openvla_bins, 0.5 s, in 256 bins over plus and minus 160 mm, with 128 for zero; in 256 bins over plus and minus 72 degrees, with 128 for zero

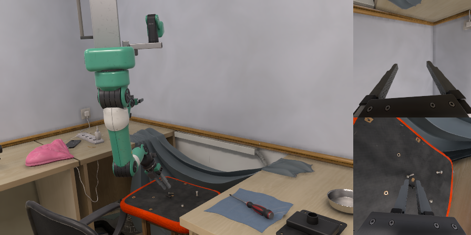R -52 353 1655, 52 77 37, 82 -33 -47, 18. L -271 -115 2128, 11 -16 98, -99 3 11, 80. Base. Camera 1399, -5 -97 -22

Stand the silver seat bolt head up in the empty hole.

133 132 139 166 200 149 68 128 128 128 128 128 128 255 128 128 128
